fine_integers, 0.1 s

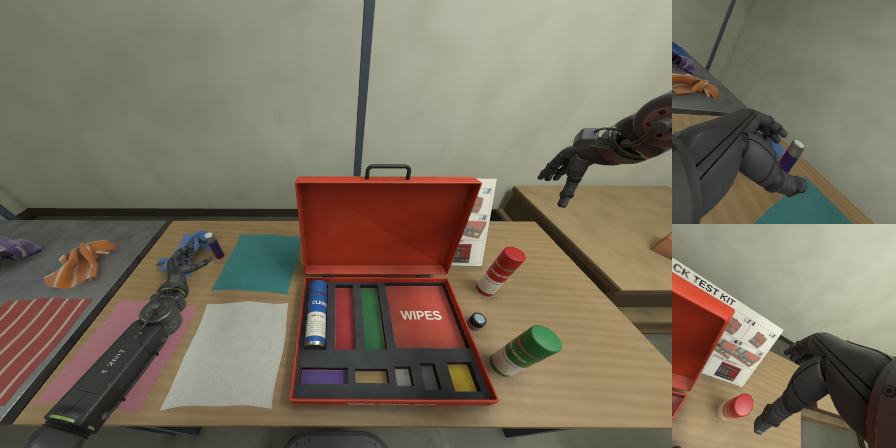R 517 -441 393, 0 0 -100, 95 -30 0, 81, tips 13 -10 103, 18 89 104, 3 90 105, -11 90 102, -24 88 86. L 565 410 124, 88 -40 -25, -45 -88 -15, 59, tips 12 -4 105, 18 -76 105, 3 -76 105, -11 -76 102, -23 -75 91. Base. Head 0 43. Camera 135 0 650, 73 0 -68, 0 -100 0
51671,-44074,39274,25277,18613,-8,8060,1254,-1038,10328,1774,8902,10426,331,8964,10527,-1054,8993,10217,-2367,8786,8575,56457,41032,12426,22583,-6853,18115,5945,1229,-357,10463,1804,-7558,10537,309,-7565,10526,-1088,-7556,10204,-2313,-7496,9120,0,0,0,0,7507

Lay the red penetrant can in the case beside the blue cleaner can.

51665,-44080,39273,25279,18613,-3,8060,1252,-1034,10329,1776,8898,10428,330,8961,10529,-1056,8989,10218,-2368,8783,8577,57694,43169,11034,21657,-4490,19739,5948,1234,-329,10462,1800,-7573,10536,313,-7581,10527,-1085,-7572,10204,-2324,-7497,9120,1,1,-1,-25,7504
